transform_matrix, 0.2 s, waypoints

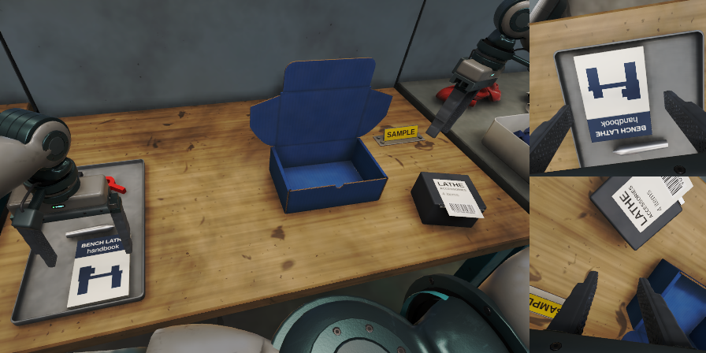R 587 -247 171, 0 20 -98, -44 88 18, 52. L 437 533 71, 0 1 -100, -6 100 1, 120. Base. Camera 33 315 612, 70 -18 -69, -20 -98 5
right matrix: -0.898 -0.441 -0.001 0.587 -0.432 0.879 0.200 -0.247 -0.087 0.180 -0.980 0.171; gripper: 0.052
left matrix: -0.998 -0.060 -0.003 0.437 -0.060 0.998 0.007 0.533 0.002 0.007 -1.000 0.071; gripper: 0.120
base: 0.000 0.000 0.000

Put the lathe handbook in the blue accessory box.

right matrix: -0.897 -0.443 -0.001 0.587 -0.434 0.878 0.200 -0.246 -0.088 0.179 -0.980 0.171
left matrix: -0.999 -0.042 0.003 0.437 -0.042 0.999 0.004 0.533 -0.003 0.004 -1.000 0.041
base: 0.000 0.000 -0.001
